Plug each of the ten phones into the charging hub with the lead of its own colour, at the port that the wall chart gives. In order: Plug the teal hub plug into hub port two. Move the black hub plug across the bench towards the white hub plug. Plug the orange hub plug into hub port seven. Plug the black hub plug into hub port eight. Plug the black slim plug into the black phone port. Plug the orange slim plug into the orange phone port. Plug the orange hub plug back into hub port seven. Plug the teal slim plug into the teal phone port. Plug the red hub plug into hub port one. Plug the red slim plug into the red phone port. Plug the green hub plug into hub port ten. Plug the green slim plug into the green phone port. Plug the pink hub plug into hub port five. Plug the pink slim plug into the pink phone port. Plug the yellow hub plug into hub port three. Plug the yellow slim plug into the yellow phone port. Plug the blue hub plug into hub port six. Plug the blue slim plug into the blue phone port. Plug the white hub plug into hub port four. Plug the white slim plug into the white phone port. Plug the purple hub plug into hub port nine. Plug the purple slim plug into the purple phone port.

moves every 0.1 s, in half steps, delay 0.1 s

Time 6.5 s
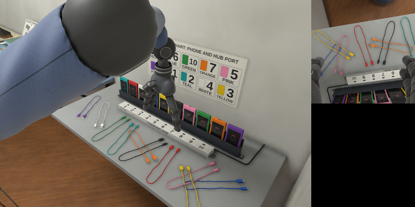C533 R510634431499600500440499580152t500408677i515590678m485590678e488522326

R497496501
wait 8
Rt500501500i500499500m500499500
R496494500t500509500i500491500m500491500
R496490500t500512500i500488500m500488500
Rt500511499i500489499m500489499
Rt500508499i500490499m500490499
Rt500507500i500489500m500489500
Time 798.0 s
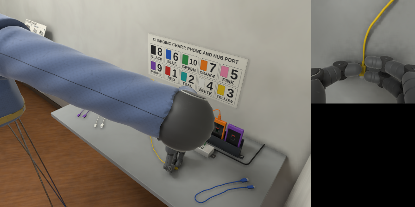C533 R524706430499599490549509587003t500486657i515511660m485512661e517571343

Rt500502502
R497500501t500502502i500501500
hold
Rt500499502i500499499
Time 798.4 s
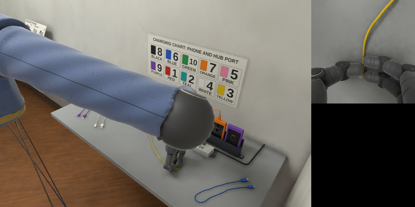C533 R524706430500599489550510586000t500490656i515509661m485512660e517571344

Rt500499501i500496499m500497499
Rt500502499i500493497m500495497
Rt500505497i500491495m500493496
Ri500493496
Ri500494497m500495498
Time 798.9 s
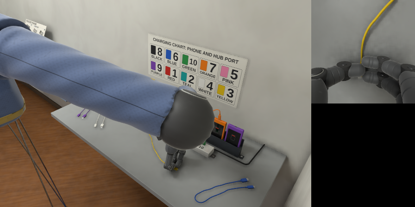C533 R525706430500599489550510586000t500493655i515505659m485509658e517571344

Rt500501500i500496499m500498500
Rt500499502i500498500m500500501
Rt500500502
Rt500501501
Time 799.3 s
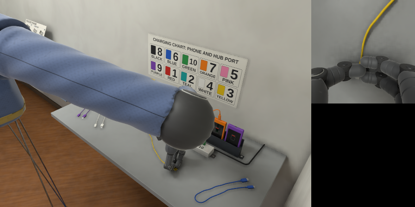C533 R524706430500599489550510586000t500493655i515504659m485507658e517571344

R497492501t500498501i500502499m500502500
R497486498t500492502i500508500m500507501
R497484498t500488503i500512501m500510502
R494484494i500511501e502486497
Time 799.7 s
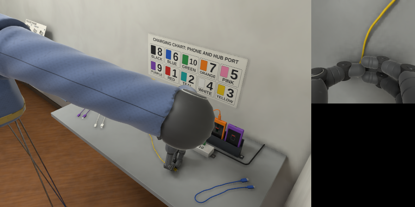C533 R524705430500599489550510586000t500491656i515507659m485509658e517571343

R492486493t500494501e499492493
R491490491e498496492
Rm500501500
R496496495m500501500
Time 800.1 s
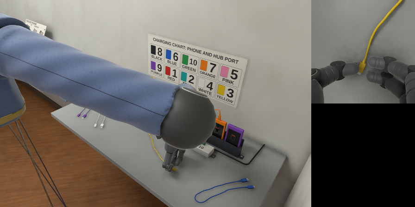C533 R523703429500599489550510586014t500481658i515517660m485517660e517569342

hold
hold
hold
R497496501500506500500
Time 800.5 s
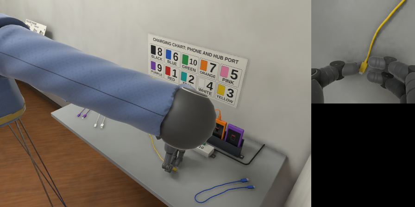C533 R523703428500599489550510586015t500480658i515518660m485518660e516569341

R497498501499514497500
R498498503499524497500
R498500503500530496500
R497500501500532496500
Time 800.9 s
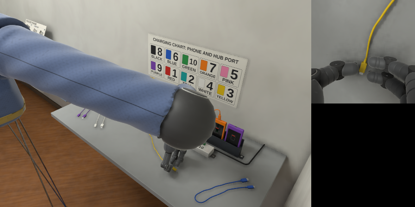C533 R523703429500599489560509579015t500480658i515518660m485518660e517569342

R496500500500528496500
R497498501499520497500
R499496502499512497500
R499496502
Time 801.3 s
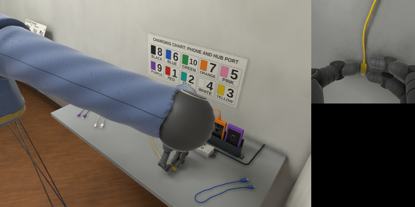C533 R523703429500599489573508568015t500480658i515518660m485518660e516571342

R497496501500502500500
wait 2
R497498501
R497500501
R497504501503500499500
